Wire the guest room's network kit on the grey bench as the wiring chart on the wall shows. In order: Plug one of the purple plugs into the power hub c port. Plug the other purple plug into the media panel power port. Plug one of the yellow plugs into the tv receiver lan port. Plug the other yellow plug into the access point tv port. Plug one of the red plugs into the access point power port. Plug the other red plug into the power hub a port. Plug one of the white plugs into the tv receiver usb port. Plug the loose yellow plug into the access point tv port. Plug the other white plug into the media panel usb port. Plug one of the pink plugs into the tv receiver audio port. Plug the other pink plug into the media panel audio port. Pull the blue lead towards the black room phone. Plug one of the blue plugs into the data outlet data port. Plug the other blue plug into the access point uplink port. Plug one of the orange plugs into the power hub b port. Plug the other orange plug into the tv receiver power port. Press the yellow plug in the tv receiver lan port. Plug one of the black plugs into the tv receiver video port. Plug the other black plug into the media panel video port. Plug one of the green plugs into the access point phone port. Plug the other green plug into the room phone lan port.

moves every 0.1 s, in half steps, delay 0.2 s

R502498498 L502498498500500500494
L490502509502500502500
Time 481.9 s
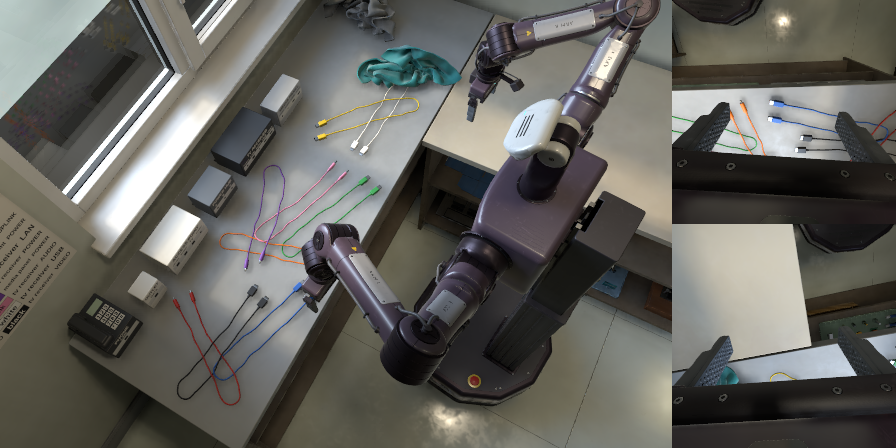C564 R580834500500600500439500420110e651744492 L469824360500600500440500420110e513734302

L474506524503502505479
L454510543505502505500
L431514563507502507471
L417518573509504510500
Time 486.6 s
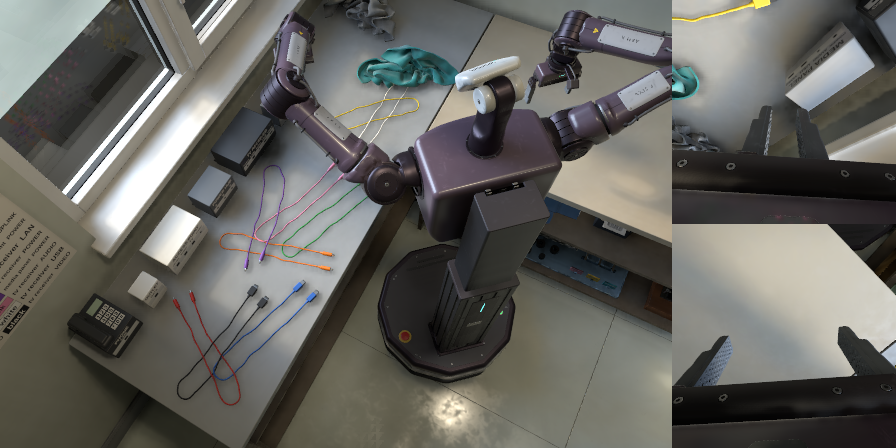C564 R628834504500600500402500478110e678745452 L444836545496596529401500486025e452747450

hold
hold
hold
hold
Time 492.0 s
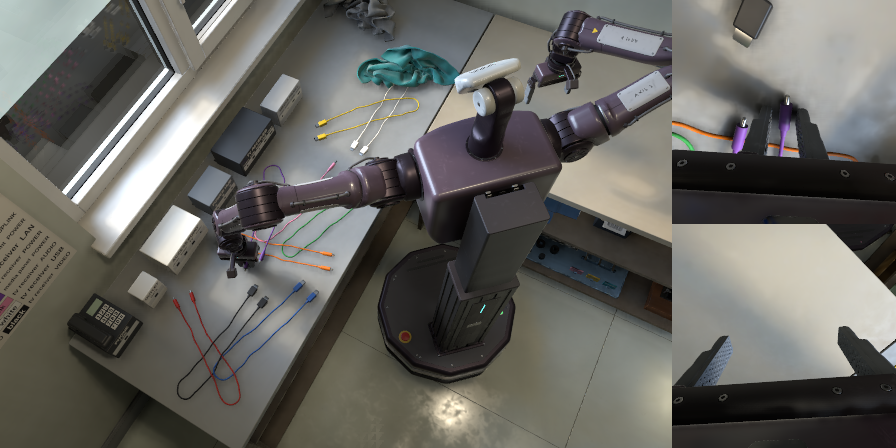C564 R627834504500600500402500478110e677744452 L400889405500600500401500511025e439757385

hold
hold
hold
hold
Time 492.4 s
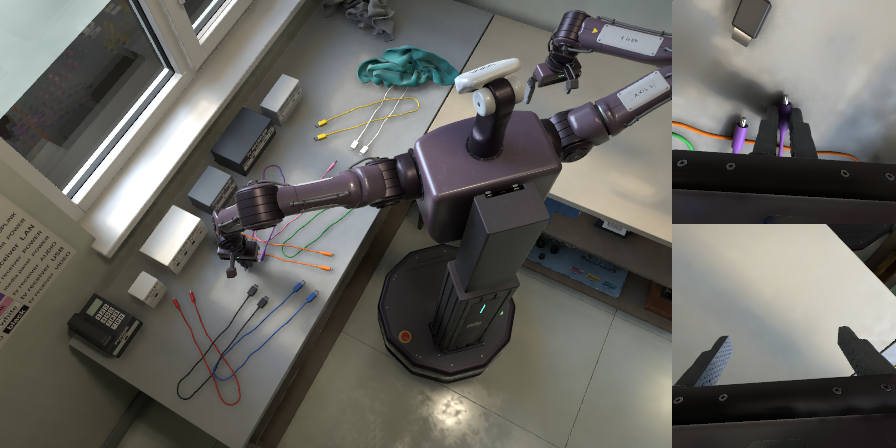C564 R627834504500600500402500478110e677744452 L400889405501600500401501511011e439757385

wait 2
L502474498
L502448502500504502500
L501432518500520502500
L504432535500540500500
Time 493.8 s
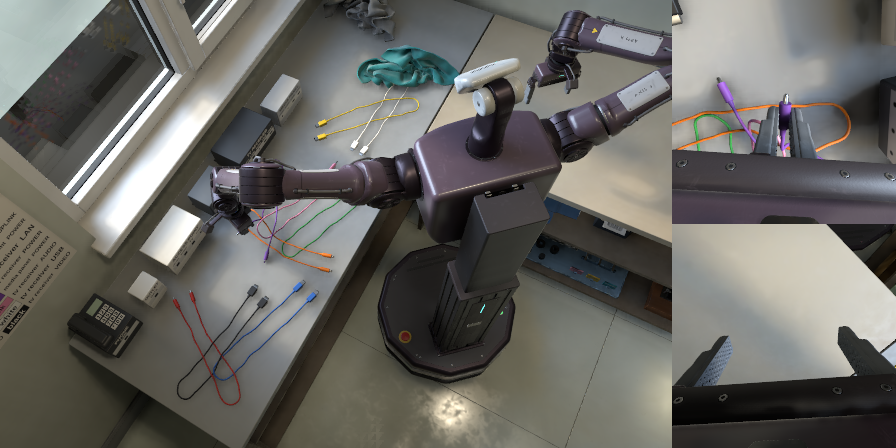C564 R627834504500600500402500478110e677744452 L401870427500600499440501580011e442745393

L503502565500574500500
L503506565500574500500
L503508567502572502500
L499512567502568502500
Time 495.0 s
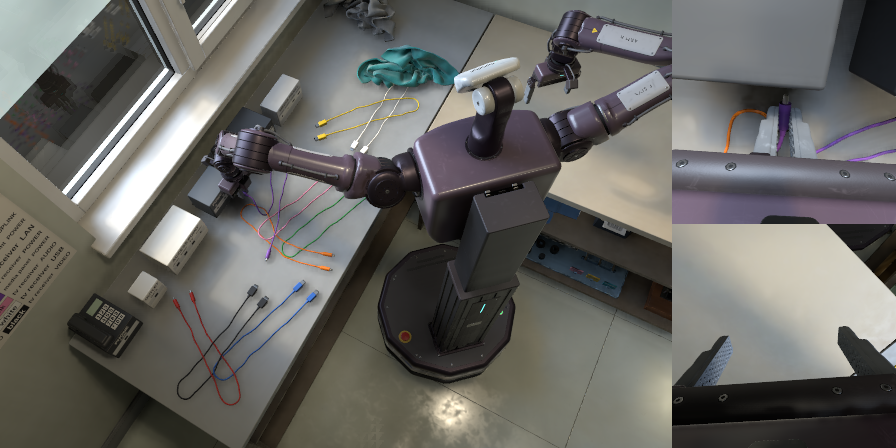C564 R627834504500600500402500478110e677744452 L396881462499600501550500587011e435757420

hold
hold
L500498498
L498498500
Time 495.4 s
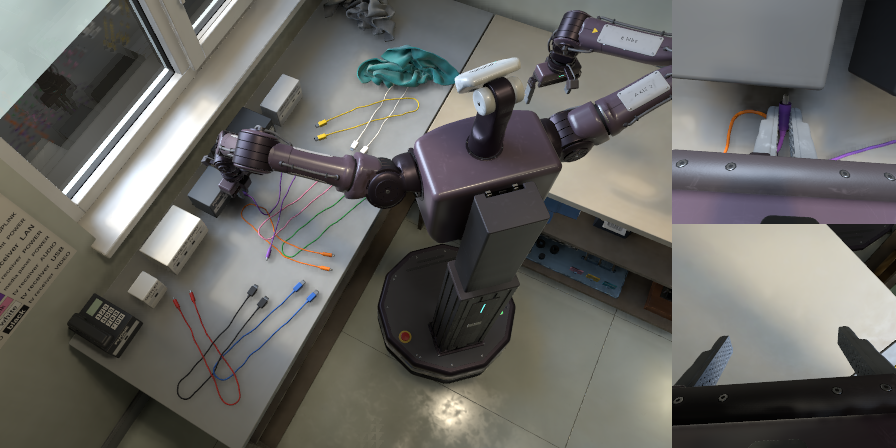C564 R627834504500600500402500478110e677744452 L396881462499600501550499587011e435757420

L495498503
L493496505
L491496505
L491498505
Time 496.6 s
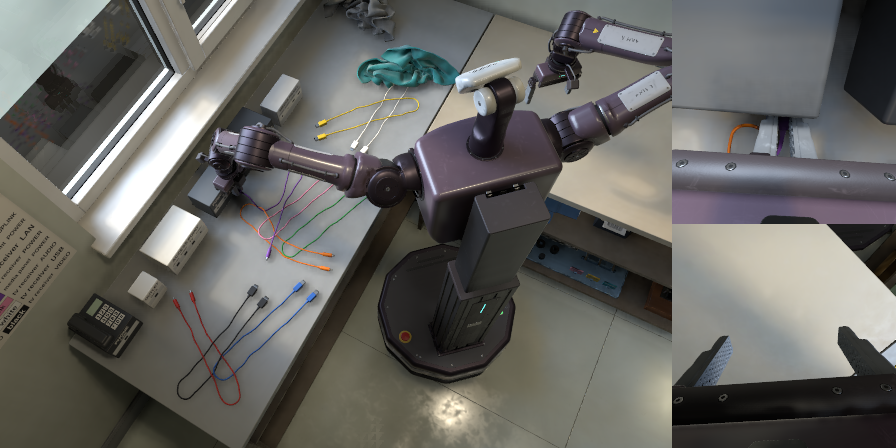C564 R628834504500600500402500478110e677744452 L391881465498600501550500587011e435759424

L480498511
L484498510503500505500
L495498503
L500498502502500502500
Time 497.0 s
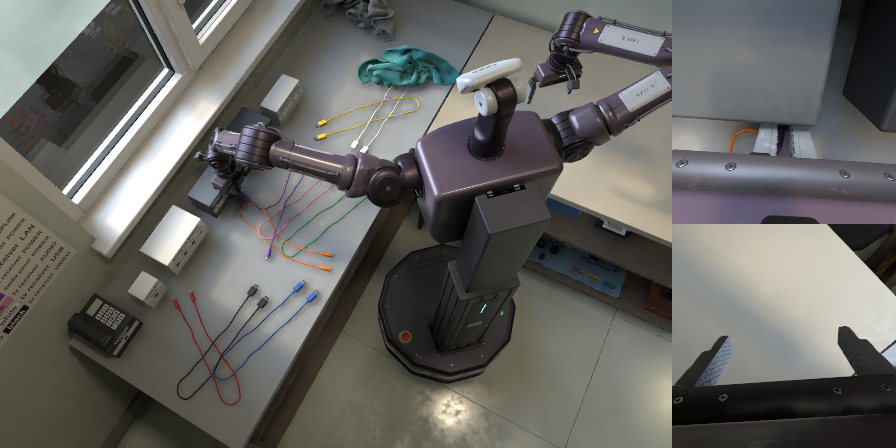C564 R628834504500600500402500478110e677744452 L390881465498600501550500586011e435760425

L504498499500500500500
L507498497500500498500
hold
hold
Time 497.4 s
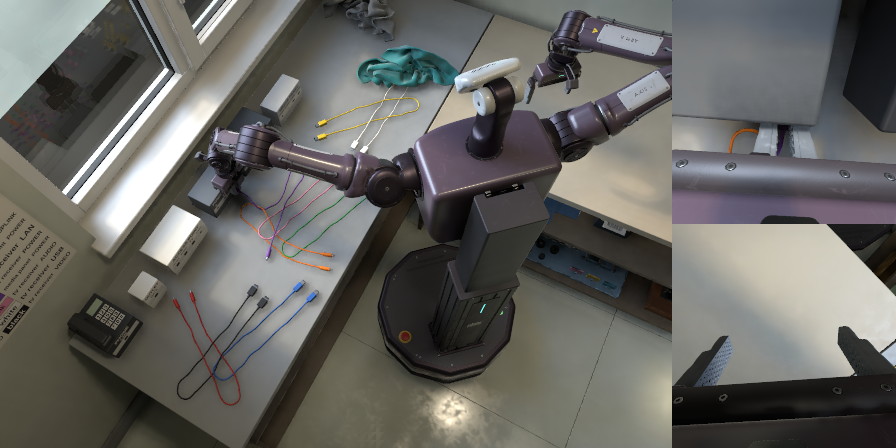C564 R627834504500600500402500478110e677744452 L390881465497600501550500587011e435760424

L507498497500500500510
hold
hold
hold
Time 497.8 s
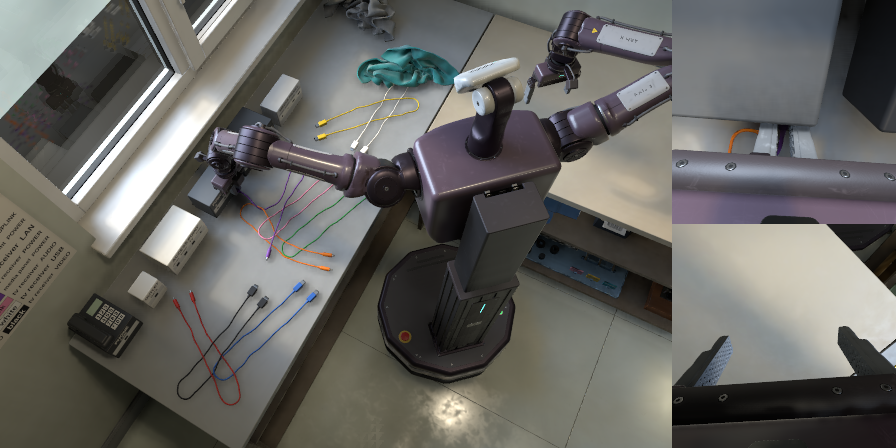C564 R627834504500600500402500478110e677744452 L390881465497600501550500587011e435760424

hold
hold
hold
hold
hold
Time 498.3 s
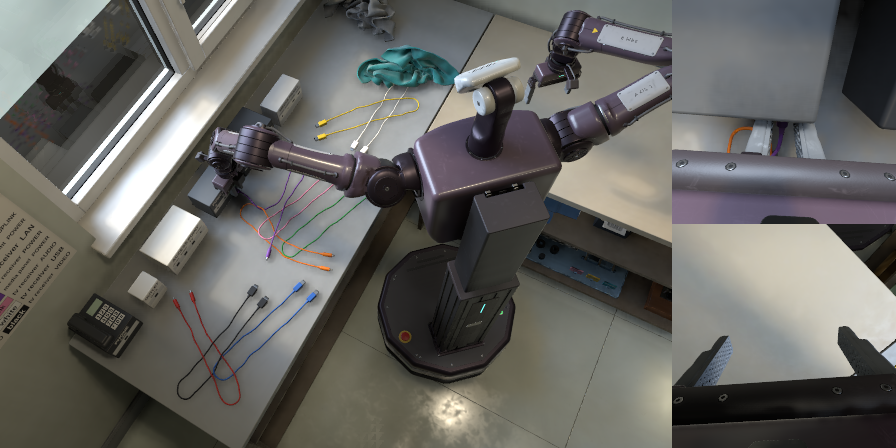C564 R628834504500600500402500478110e677744452 L391881465498600501550500587021e435759424

hold
L503476496
L507454493500496500500
L518452475500476500500
L528462452500454498500
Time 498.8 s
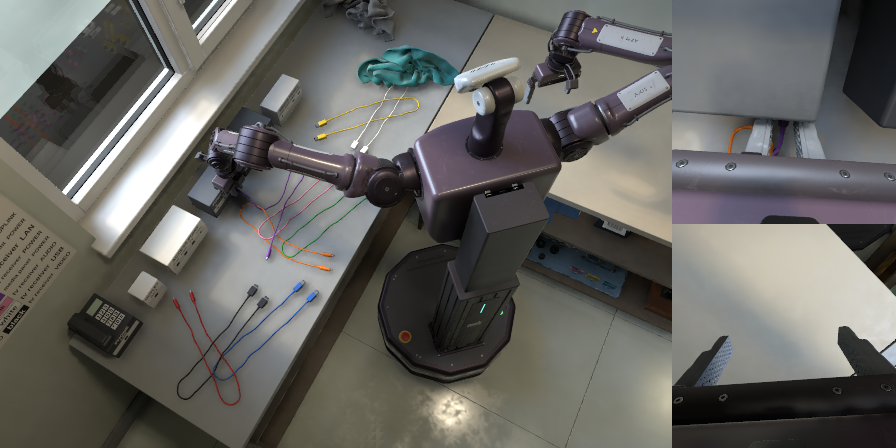C564 R627834504500600500402500478110e677744452 L391880465498600501550500587021e435758423

L533472439500440498500
L535478433500434498503
L538482431498432498500e516476442
L540482432498430498500e521472449
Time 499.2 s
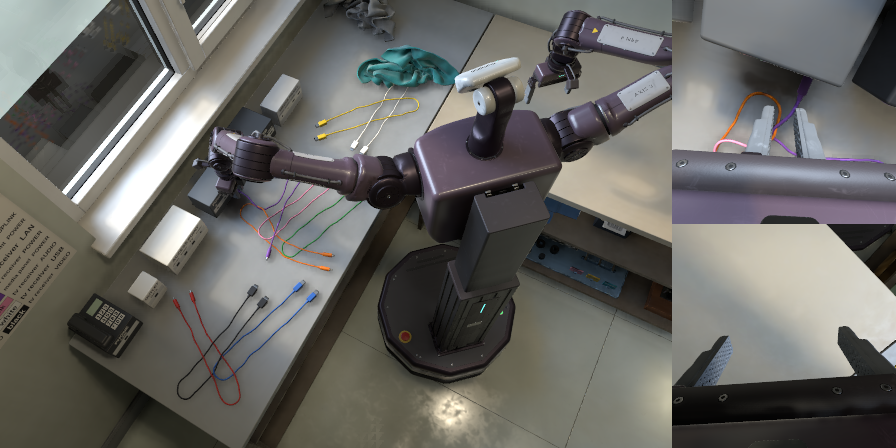C564 R628834504500600500402500478110e677744452 L394871458498600501528499596021e436752410

L539486434500430498500e523474449
L537490433500432498500
L538496431500432498500
L536500431500430498500
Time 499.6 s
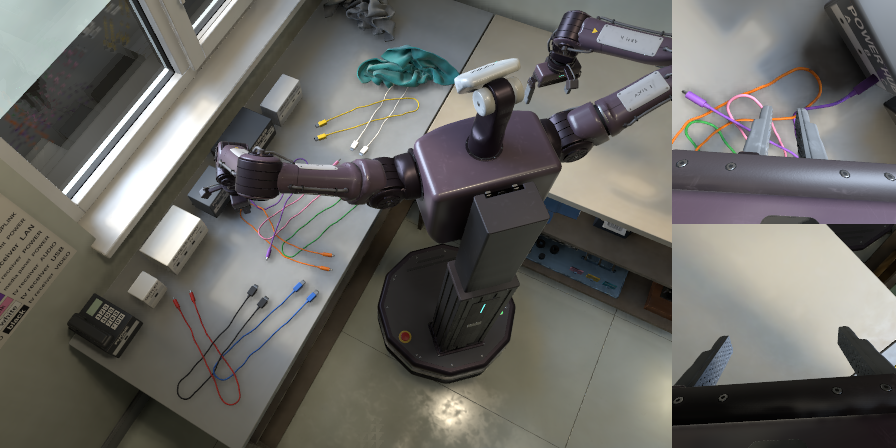C564 R627834504500600500402500478110e677744452 L403867441499600501468499595024e440746397

L536502431498430500500
L537504433498432500500
L535506439500438500500
L529506446500446500500
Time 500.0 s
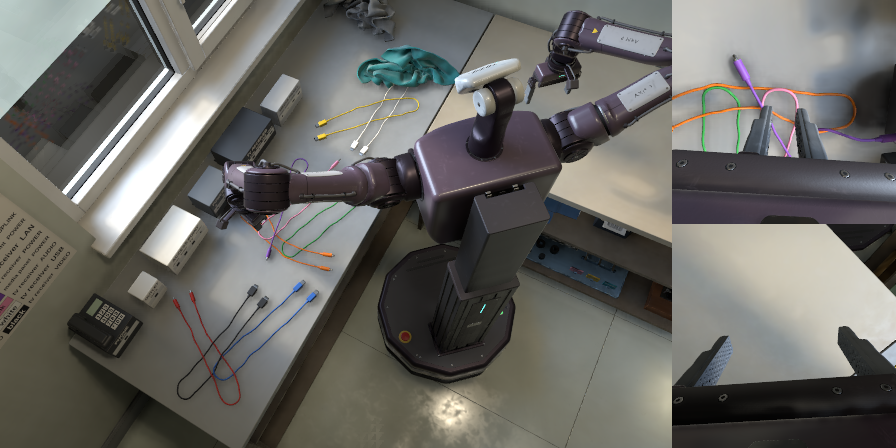C564 R627834504500600500402500478110e677744452 L411867426500600500424500565024e446742387

L521504461500460500500
L514502474500474500500
L509500485500488500500
hold
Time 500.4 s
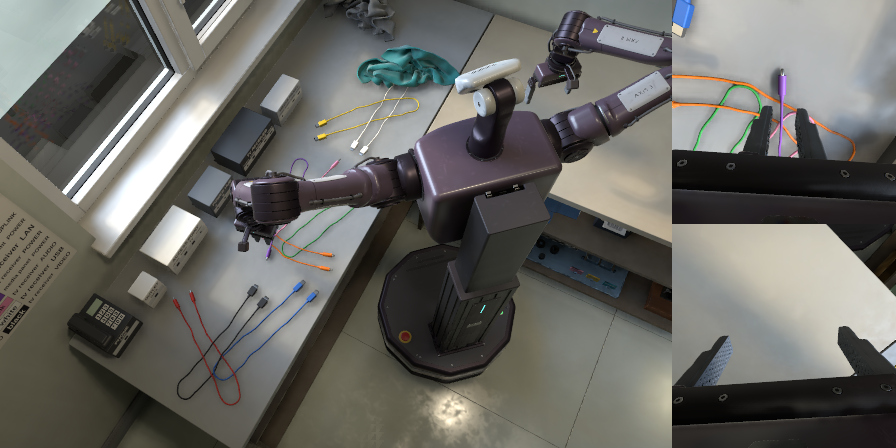C564 R628834504500600500402500478110e677744452 L417869415500600500404500529024e451740380

hold
hold
hold
L500518500
L498538500
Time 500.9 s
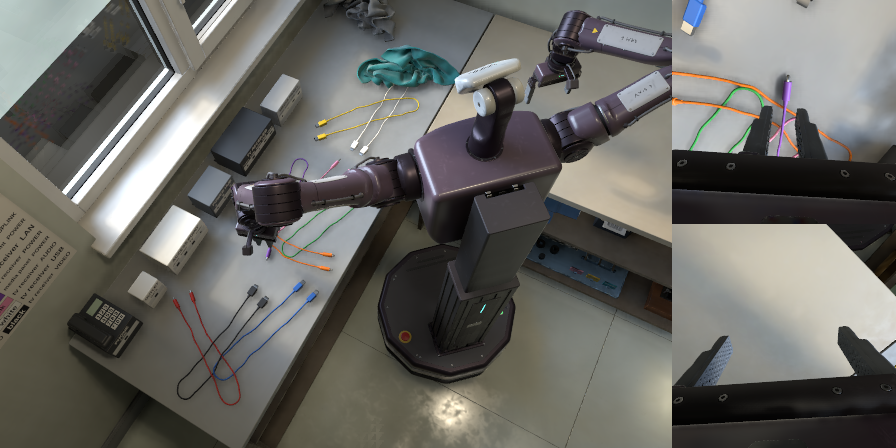C564 R628834504500600500402500478110e677744452 L418869413500600500403500524024e452740379

L496556501
L498566500
L500558500500500500500
L500544498
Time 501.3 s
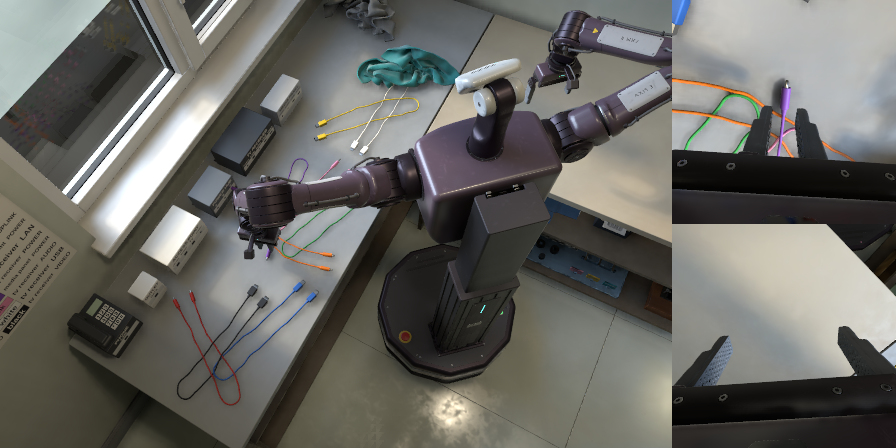C564 R628834504500600500402500478110e677744452 L417879413500600500403500524024e447745381

L500530498
L504520499
L502508498
hold
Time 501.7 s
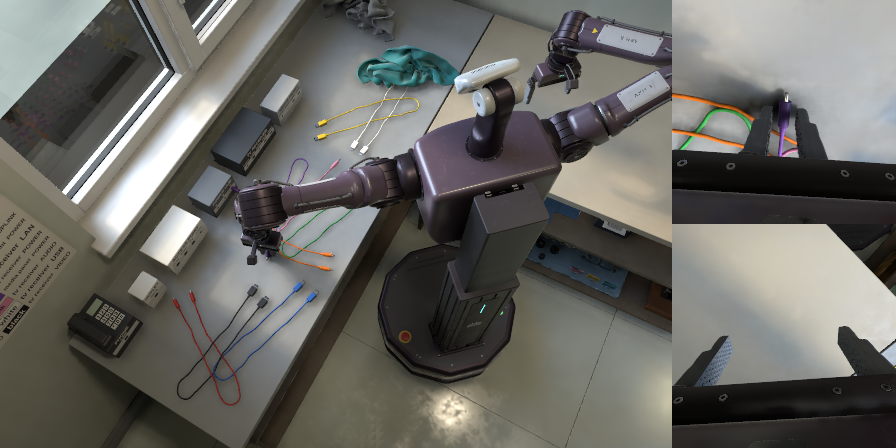C564 R627834504500600500402500478110e677744452 L417888413500600500403500524024e441753383

hold
L502498500500500500476
hold
hold
hold
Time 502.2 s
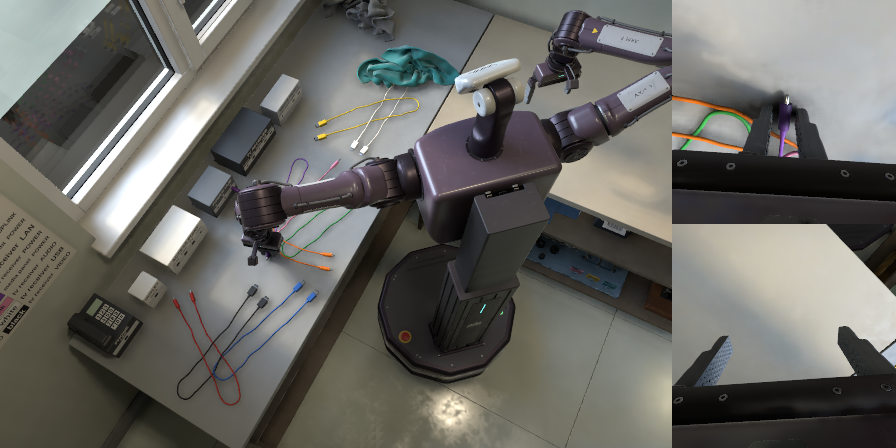C564 R627834504500600500402500478110e677744452 L417889413500600500403500524024e441754384

hold
hold
hold
hold
hold
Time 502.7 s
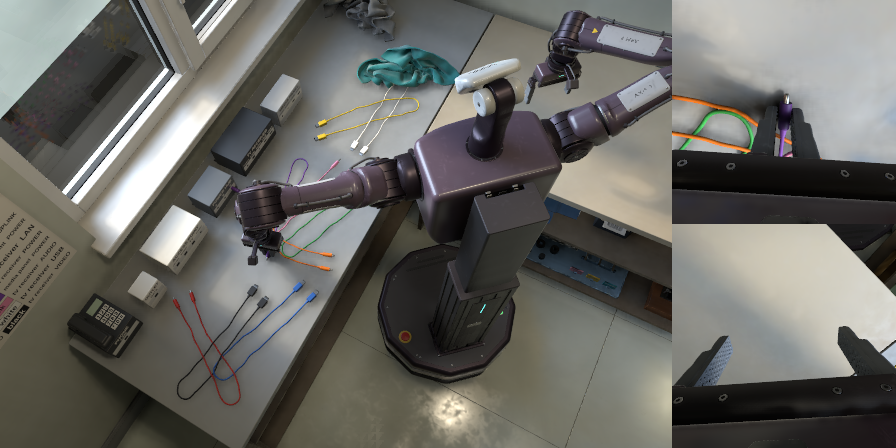C564 R627834504500600500402500478110e677744452 L417889413500600500403500524011e441754384

hold
L500476498
L502452502500502500500
L506430523500514500500
L514422549500528500500
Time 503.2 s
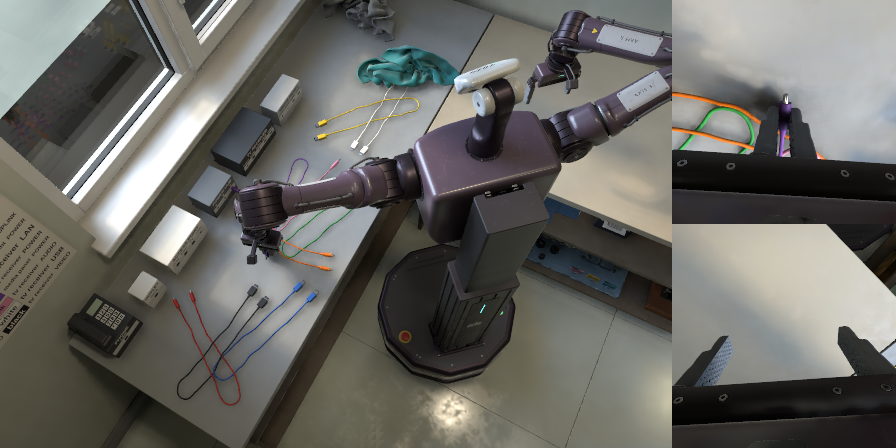C564 R627834504500600500402500478110e677744452 L417887413500600500403500524011e442752383

L519434578500542500500
L522454599500554498500
L523466607500560500500
L522472611500560500500
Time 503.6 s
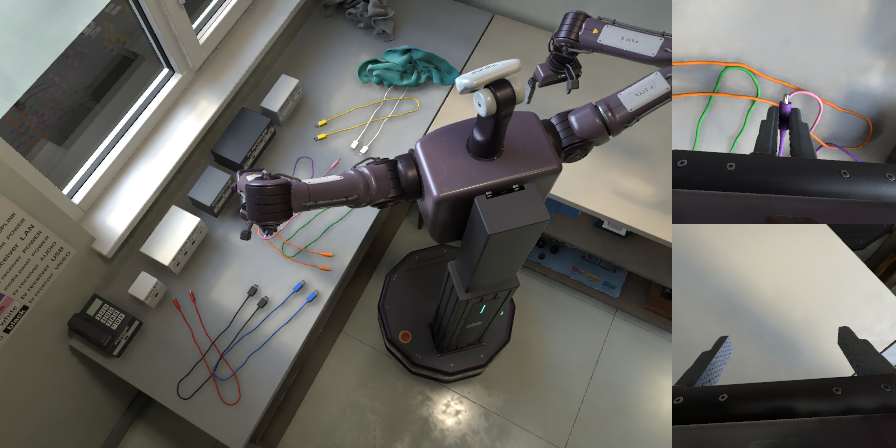C564 R628834504500600500402500478110e677744452 L420871427500600500412500548011e446745383

L524476611500562500500
L525482608500560500500
L519486590502550500500e466552545
L516490574502540500500e472558536
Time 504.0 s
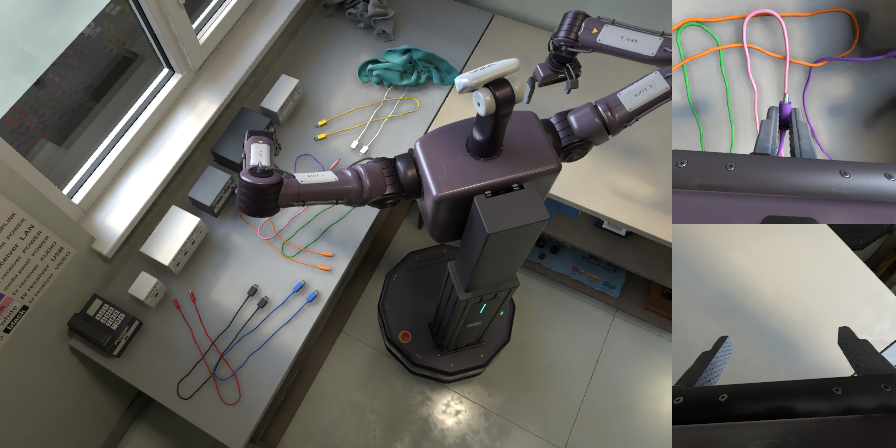C564 R627834504500600500402500478110e677744452 L425865452500600499444500583011e440751391

L514492563502534500500e474568532
L512494551500528500500e482546536
L508494540500522500500e491514539
L506496525502514500500e498500526
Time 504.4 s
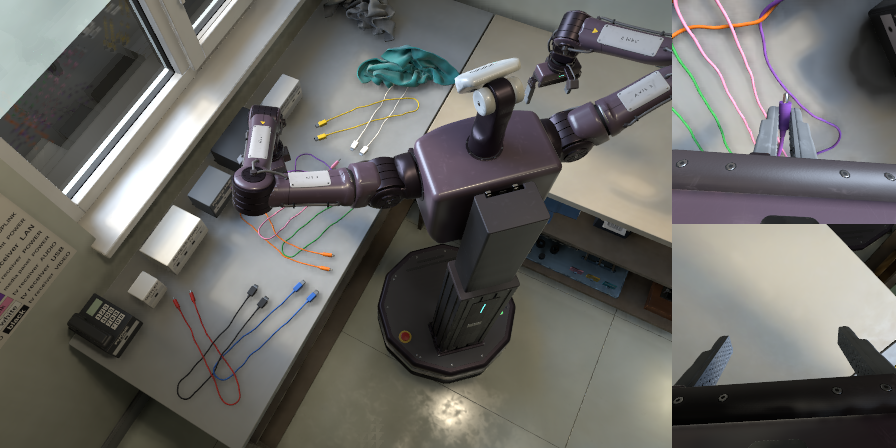C564 R627834504500600500402500478110e677744452 L429863468500600500472500596011e433764399

L505496509e500498510
Le500500502
hold
B500500499
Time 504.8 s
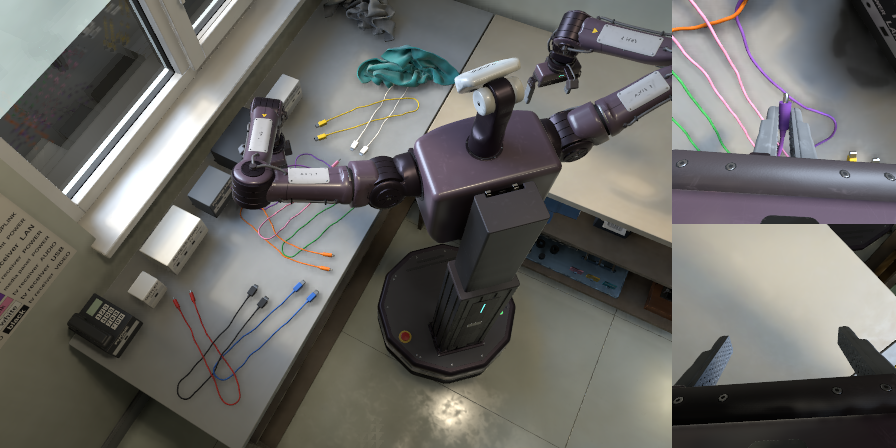C564 R628834504500600500402500478110e677744452 L430863473500600500480500598011e432766404

B500500490
B500501474
B500501457
B499501447
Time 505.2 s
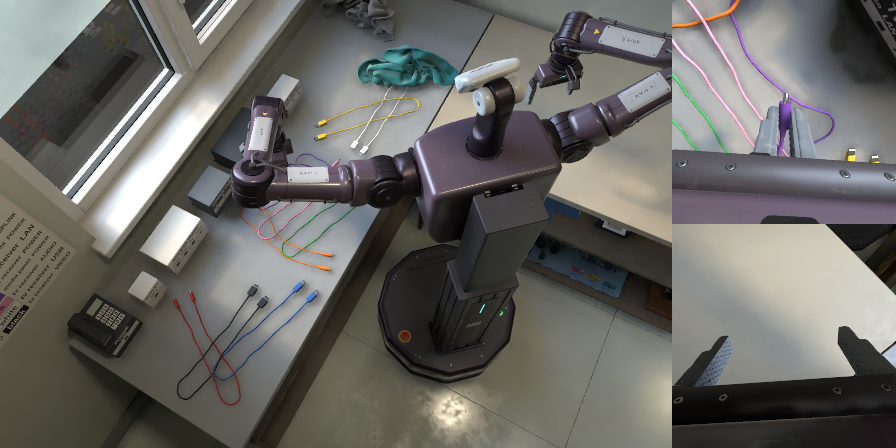C564 R629834503500600500402500480110e678744451 L431863475500600500482500598011e432766405

B499501445
B499501451
B500501465
B500501484
